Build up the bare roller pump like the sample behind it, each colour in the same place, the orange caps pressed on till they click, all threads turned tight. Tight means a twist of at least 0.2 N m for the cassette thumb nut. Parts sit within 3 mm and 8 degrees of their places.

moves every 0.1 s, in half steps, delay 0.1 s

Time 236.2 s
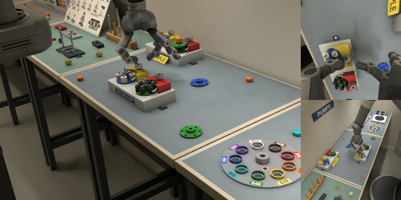C525 R483625589500600500594500535030t500472658i530613666m500525660r470614666e443468570

R618500490500474500500
R624502489500472500500
R620512488501472498500i500501499r500502499
R608526489501476498500
R582546491501482498500
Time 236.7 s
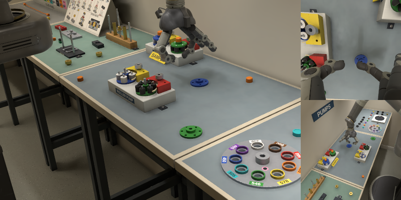C525 R514626587499600500582501557030t500472658i530624657m500525660r470624657e460478565

R553560494500488497500
R525548497500494497500
R506528502
R500512503501500498500
hold
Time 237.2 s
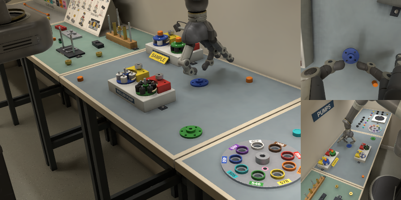C525 R528638585499600500576501565030t500472658i530625657m500525660r470624658e470491565

hold
hold
hold
R498500499
R498506499
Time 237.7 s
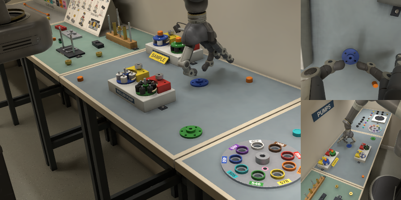C525 R527639585500600500576500565030t500472658i530625657m500525660r470624658e471491564

R497518500
R499526502
R499528502
R500524500
R500518500
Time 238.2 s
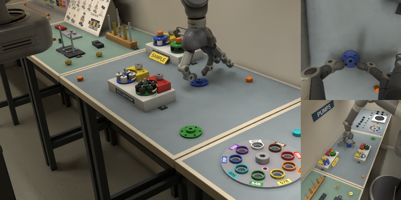C525 R527644586500600500576500565030t500472658i530625657m500525660r470624658e472495565

R500508500
hold
hold
hold
Rt500505500m500495500
